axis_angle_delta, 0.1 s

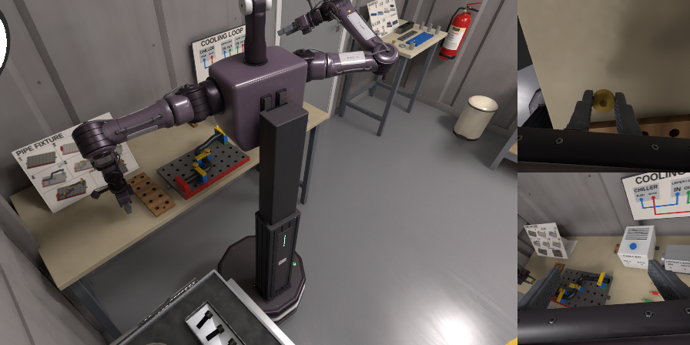R 375 -379 567, 62 61 -50, 51 -79 -33, 110. L 265 512 65, 0 0 -100, 100 -3 0, 26. Base. Camera -759 553 1126, 58 -41 -70, -57 -82 0

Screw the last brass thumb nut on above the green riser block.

right position: 0.0 0.0 0.0
left position: 3.1 -4.1 1.1; rotation: 0.00 0.01 1.00 4.5; gripper: 1.8
base: 0.0 0.0 0.0
